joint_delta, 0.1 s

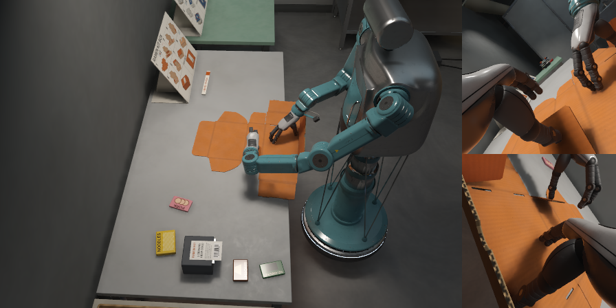R joints 8 13 -42 110 -1 -68 20, 379 -42 16, 2 -1 -100, 90 43 1, 96, tips 16 -12 123, 21 106 124, 4 108 125. L joints 47 10 -29 38 103 -74 -102, 523 47 70, 4 -60 -80, -4 80 -60, 68, tips 15 -3 125, 21 -86 125, 4 -86 125. Torso joints 367. Base. Camera 518 1333 1485, 5 -65 -76, -100 -6 -2

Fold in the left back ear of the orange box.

R517492500464525482489500t500501500i500500500m501510500 L505543501534491475536499t500498500m500500500 B500500500
